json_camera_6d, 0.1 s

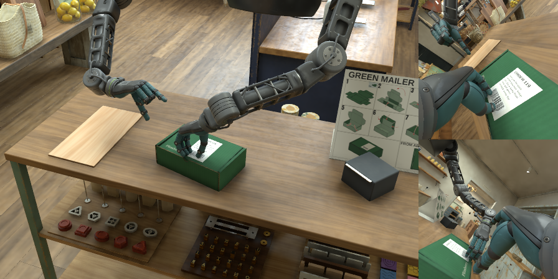R -170 -100 1452, 67 74 3, 55 -47 -69, 70, tips 15 -12 123, 15 101 125, 6 44 74, -10 40 66. L -49 39 1437, -6 85 52, 83 34 -45, 20, tips 15 -29 124, 21 -64 125, 4 -64 125, -12 -65 122. Base. Camera 1776, 1 -82 -57
{"right": {"position": [-0.170, -0.100, 1.452], "rotation": [0.498, -0.476, 0.725, 0.552, -0.471, -0.688], "gripper": 0.070, "thumb": [0.015, -0.012, 0.123], "index": [0.015, 0.101, 0.125], "middle": [0.006, 0.044, 0.074], "ring": [-0.010, 0.040, 0.066]}, "left": {"position": [-0.049, 0.039, 1.437], "rotation": [0.562, -0.406, 0.721, 0.825, 0.336, -0.454], "gripper": 0.020, "thumb": [0.015, -0.029, 0.124], "index": [0.021, -0.064, 0.125], "middle": [0.004, -0.064, 0.125], "ring": [-0.012, -0.065, 0.122]}, "base": [0.000, 0.000, 0.000]}

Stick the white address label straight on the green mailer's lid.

{"right": {"position": [-0.170, -0.100, 1.452], "rotation": [0.498, -0.475, 0.725, 0.552, -0.471, -0.688], "gripper": 0.069, "thumb": [0.015, -0.012, 0.123], "index": [0.015, 0.105, 0.124], "middle": [0.006, 0.044, 0.074], "ring": [-0.010, 0.040, 0.065]}, "left": {"position": [-0.048, 0.045, 1.441], "rotation": [0.561, -0.406, 0.722, 0.826, 0.332, -0.455], "gripper": 0.021, "thumb": [0.015, -0.029, 0.124], "index": [0.021, -0.065, 0.125], "middle": [0.004, -0.064, 0.125], "ring": [-0.012, -0.065, 0.122]}, "base": [0.000, 0.000, 0.000]}
